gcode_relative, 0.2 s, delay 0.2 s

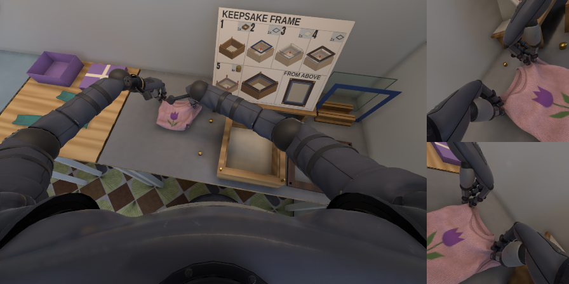R 586 90 826, 0 0 -100, 95 31 0, 0, tips 15 37 126, 22 50 126, 5 52 126, -13 47 121, -28 49 109. L 615 241 827, 0 0 -100, -79 62 0, 0, tips 15 -41 126, 22 -57 127, 4 -55 127, -13 -47 122, -27 -49 109. Base. Head 0 66. Camera 109 0 1468, 41 0 -91, 0 -100 0

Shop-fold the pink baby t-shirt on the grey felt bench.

T1 G91 G1 X-1.4 Y0.3 Z5.5
T2 G91 G1 X-1.2 Y0.2 Z5.7 A0.1 B-0.2 C0.0 S0.0
